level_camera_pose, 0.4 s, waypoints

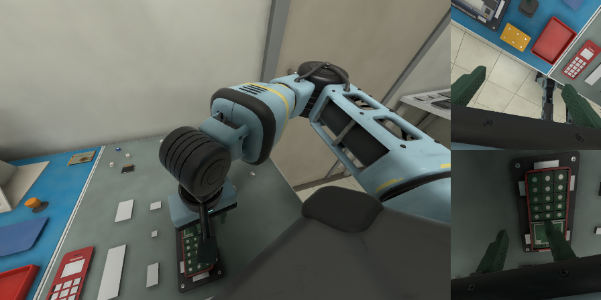R -38 351 135, 0 100 0, -91 0 -40, 52. L -454 192 -69, 0 100 0, 82 0 57, 110. Base. Head -35 43. Camera 405, 0 68 73, 100 0 0
R490588284500600500409500460052 L387548233500600500582500557110 B500500500 E500500

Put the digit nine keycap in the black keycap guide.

R500588302500600500419500442044
